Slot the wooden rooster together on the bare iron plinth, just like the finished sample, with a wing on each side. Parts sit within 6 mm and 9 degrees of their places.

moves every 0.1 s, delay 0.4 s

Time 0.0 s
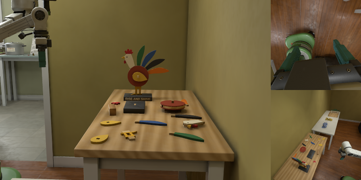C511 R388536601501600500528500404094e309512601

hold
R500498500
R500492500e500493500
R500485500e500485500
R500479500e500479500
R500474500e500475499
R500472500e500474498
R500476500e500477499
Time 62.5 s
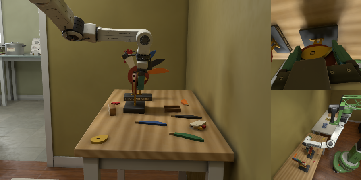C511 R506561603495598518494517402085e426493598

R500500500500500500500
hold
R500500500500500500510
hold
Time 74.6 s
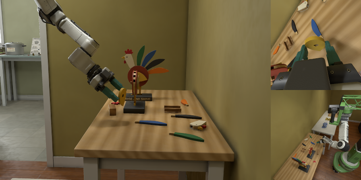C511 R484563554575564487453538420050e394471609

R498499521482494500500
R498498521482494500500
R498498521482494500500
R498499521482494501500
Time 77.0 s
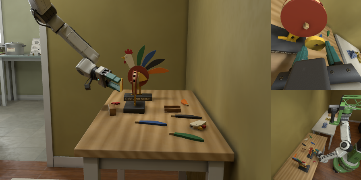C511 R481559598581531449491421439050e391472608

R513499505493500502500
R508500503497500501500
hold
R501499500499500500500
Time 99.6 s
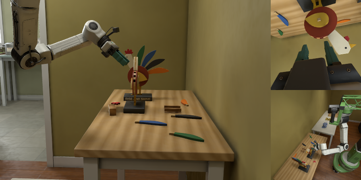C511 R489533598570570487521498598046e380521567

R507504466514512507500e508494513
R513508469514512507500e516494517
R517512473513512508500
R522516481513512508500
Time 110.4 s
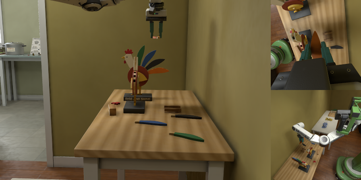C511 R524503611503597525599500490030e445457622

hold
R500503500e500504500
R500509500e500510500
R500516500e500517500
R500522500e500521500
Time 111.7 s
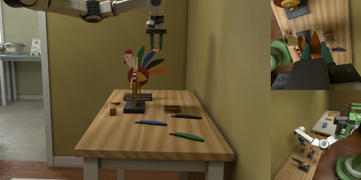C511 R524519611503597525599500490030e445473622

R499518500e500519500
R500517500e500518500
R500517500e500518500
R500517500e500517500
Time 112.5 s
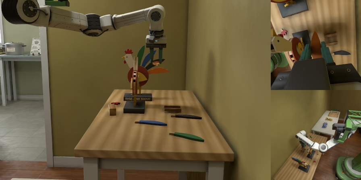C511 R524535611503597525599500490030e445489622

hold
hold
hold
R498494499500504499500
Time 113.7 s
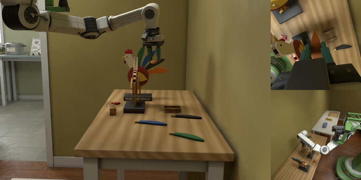C511 R523529610514597522593494465030e439491626

R495480497502518495500
R495479496502518494500e487504507
R495480497503518494500
R494481496503518494500
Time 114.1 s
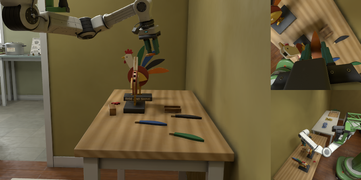C511 R521520609527595518580488441030e433491630

R492481496504517494500
R489483495504517494500
R488486495505517493500
R486489494505517493500
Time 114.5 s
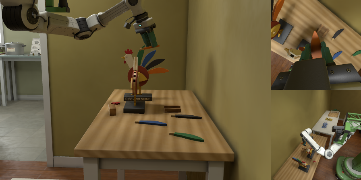C511 R519512607539591512560485422030e428492633

R484494493506516493500e477508508
R483499493506516493500e476510507
R483504493506516493500e474515506
R484508494507516493500e477524502
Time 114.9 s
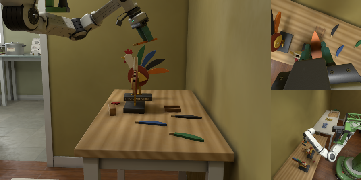C511 R514505605551586507537486408030e420494636

R486510494508515492500e477529500
R487512495508515492500
R487513495508515492500
R488514495508515491500
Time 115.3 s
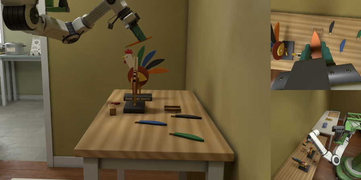C511 R507507602561579502513493401030e409500639

R489514495509514491500
R489514495510513491500
R489514495510513491500
R489515495510513491500
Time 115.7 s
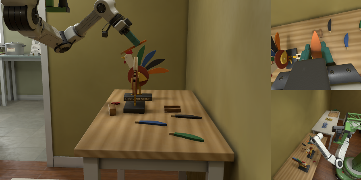C511 R501512600571571497490506401030e398512638

R489515495510513491500e469523488
R489515495510512490500e468522486
R490515495511511490500
R490515494511511490500
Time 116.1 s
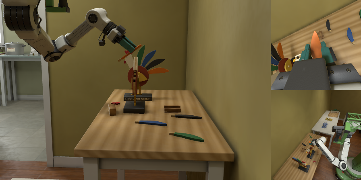C511 R497518598578562492473523406030e386524634

R490515495512511490500
R490515495512511489500
R490515494512510489500
R490515494512509489500
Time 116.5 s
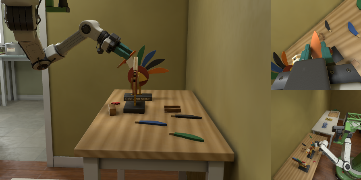C511 R492525595585551487463542417030e373533627

R491515493512509489500
R492515494513508489500
R492516493513508488500
R492516492513508488500e477488498
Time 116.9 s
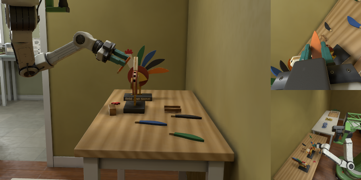C511 R488531593590539483460562432030e360540618

R492515492513507488500e481483504
R494513492512506489500e487485506
R496513494511505490500e491497498
R497514494511504490500e492524472
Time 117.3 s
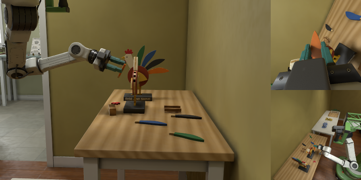C511 R485538590594527478466580450030e349539614

R498515492512504489500
R501514489513504487500
R506513490514504487500
R508510492512503489500
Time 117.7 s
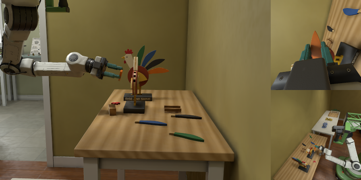C511 R482545587595517475475591467030e344539611

R505505496507502494500
R501501498503501498500
hold
hold
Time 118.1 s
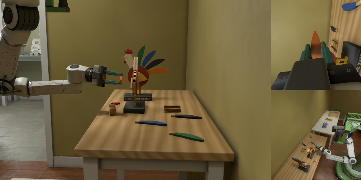C511 R484550583596505472491598485030e347559585

hold
R508501499503500497500
R514503497506501494500
R513503497505501495500
R508501499503500497500
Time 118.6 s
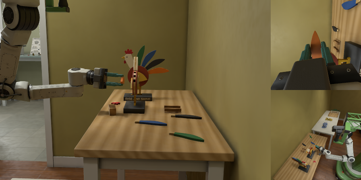C511 R484550583596504471493599488030e348560584

hold
R501500499
hold
hold
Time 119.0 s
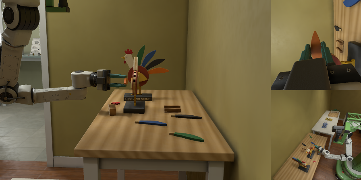C511 R489551582595499470499600494030e354564579

R499492480500501500500
R499486462
R503487464
R508492477
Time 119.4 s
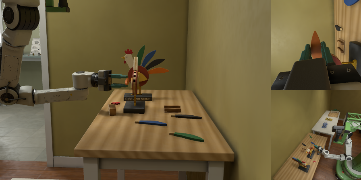C511 R490551581595499470499600495030e354564579

R512495487
R514498494
R512500500
R509501504
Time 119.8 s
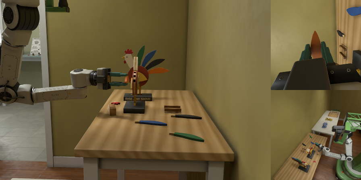C511 R491547569595499470499600495030e354563582

R505502506
R502502507
R500502507
R500503507
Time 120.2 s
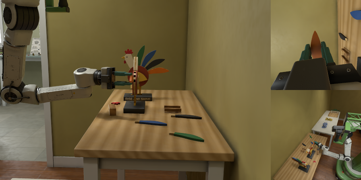C511 R496546567595499469499600495030e360564583

R500504508501500500500
R501504509502500500500
R501503506502500500500
R501503503502500500500
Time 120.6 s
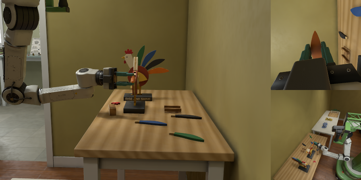C511 R497547570595499469499600495030e360565582

hold
hold
hold
hold
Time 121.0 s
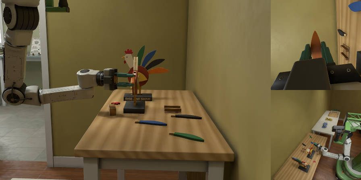C511 R497549573595500469499600497030e361565582

R500500500500500500513
hold
hold
hold
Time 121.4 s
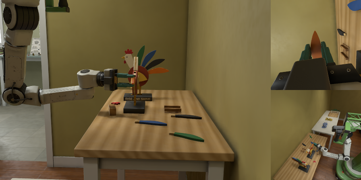C511 R497549573595500469499600498030e361565582

hold
hold
R496500501
R491500502
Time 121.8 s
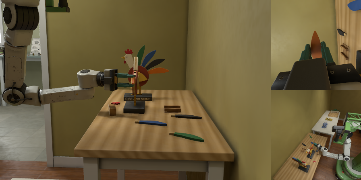C511 R497550573595500469499600498034e361565582

R482499503
R474499505
R476499505
R488500502
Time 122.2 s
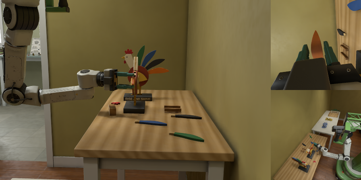C511 R496550573595500469499600498043e359565582

R497500500
hold
hold
R502491501498500504503
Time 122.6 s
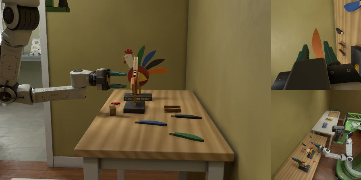C511 R487549575595500470499600498043e350562580

R505481501496499508500
R506476501496499509500
R506477501496500509500e512470556
R506478501495500509500
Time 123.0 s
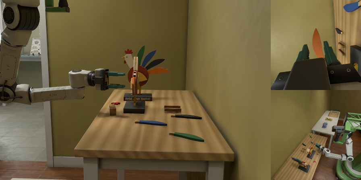C511 R487548575595502469497600497043e350561583

R506477501495499509500
R508471502494498513500
R510464503492497516500
R511461504491495518500
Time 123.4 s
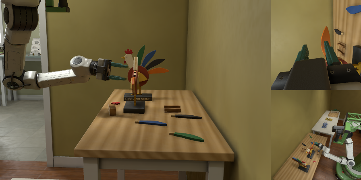C511 R490539576594513469484598491046e355550605

R511459504491495518500
R512459503492494518500
R515460500492494517500
R520463497492493517500e560439536
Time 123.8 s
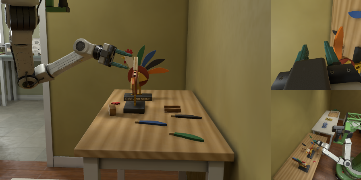C511 R494524577591530471464591480046e372550612

R525468493493493517500e560439526
R530482486493492516500e560450510
R534500481494492516500e556465498
R532516479494491516500
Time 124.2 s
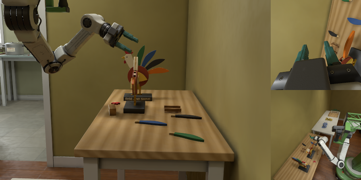C511 R500508577583550474444575466046e397528630

R528527480495490516500
R524533481495490516500
R522536482496490516500
R521537483496489516500
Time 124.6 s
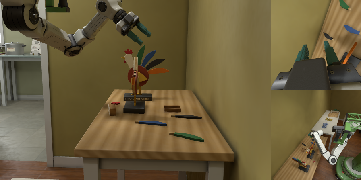C511 R514506570571566477432556452046e421511631

R521538485497489516500
R522538487498488515500e528500478
R522538489498488515500e528498476
R522538493498488515500e526500475
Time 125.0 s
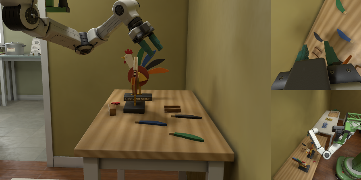C511 R524521562556581482430536438046e436511623

R522538496499487515500e525500474
R522539500500487515500
R522538503501487514500
R521538507502487514500
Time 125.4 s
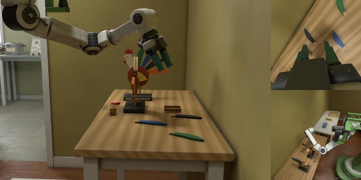C511 R534538558539591488436517425046e449511613

R519538510502487514500
R517540511502486513500
R514540510503487512500
R508535506503490509500
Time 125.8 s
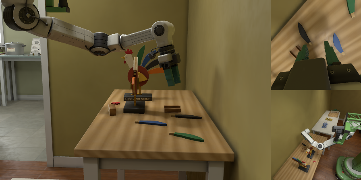C511 R543555559519598494449505414046e459510600

R504528503502494505500
R502516502501497502500
R501505501
hold
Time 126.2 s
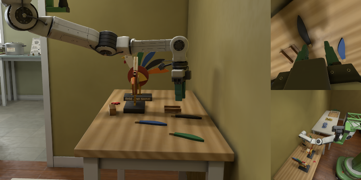C511 R549571562502600499465500406046e468509584

hold
hold
B505503500
B513509500
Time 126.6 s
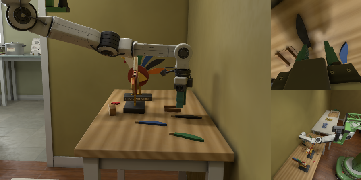C511 R549576563500600500468500405046e469509581

B520514500
B522516500
B519514500
B513509500
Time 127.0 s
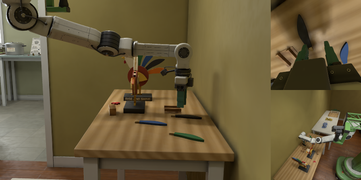C511 R552576564500600500467500405046e472509583

hold
hold
hold
hold
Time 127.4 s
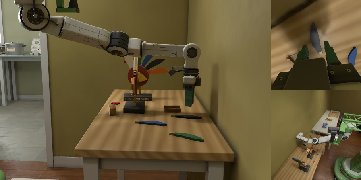C511 R561576570500600500467500405046e480509588

hold
hold
R499512500
R499524501
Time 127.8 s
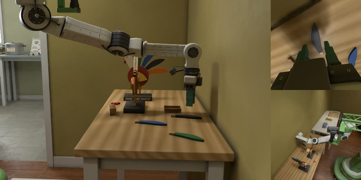C511 R561576570500600500467500405046e480509588

R499527501
R500522500
R499518499
R499513500
R500508501
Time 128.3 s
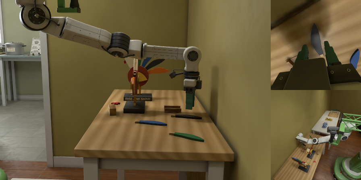C511 R561582570500600500467500405046e480512586

R500506500
hold
hold
hold
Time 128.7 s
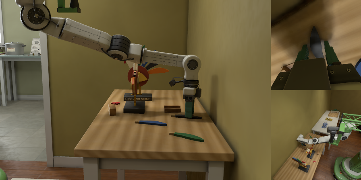C511 R560589570500600500467500405046e480514583

hold
R500499500500500500460
R500500500500500500460
R500500500500500500460
hold
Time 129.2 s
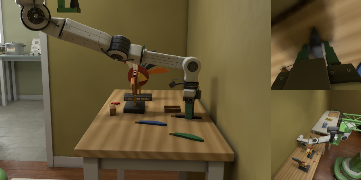C511 R560590570500600500467500405046e480514583

R500499500500500500460
hold
R500498500
R500494500
R500487500
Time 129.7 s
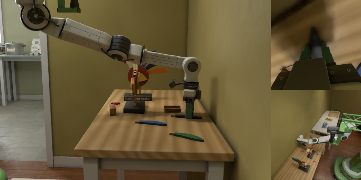C511 R560591570500600500467500405031e480514583

R499480500
R499474500
R500472500
R500473500
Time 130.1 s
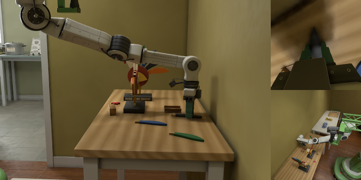C511 R561588570500600500467500405031e480513584

R500483500
hold
hold
hold
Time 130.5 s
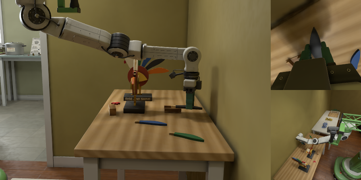C511 R560577570500600500467500405031e480510588

hold
B496494500
B488485500
B481476500
B476468500
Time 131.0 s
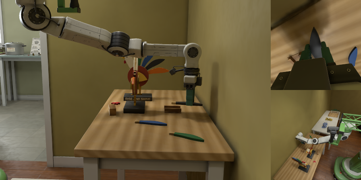C511 R560575570500600500467500405031e480510588

B472463500
B470462500
B471464500
B475468500
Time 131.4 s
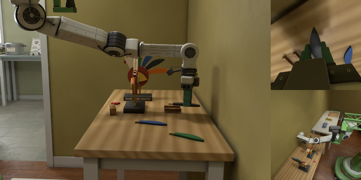C511 R554575563500600500467500405031e472510579

B481475500
B488484500
hold
hold
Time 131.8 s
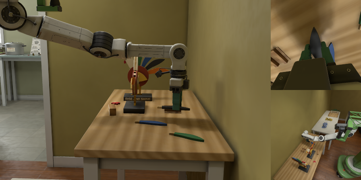C511 R540575547500600500467500405031e458510564

R500499500
R496491498500502497500
R491483496500504493500
R485480495500506489500e476513539
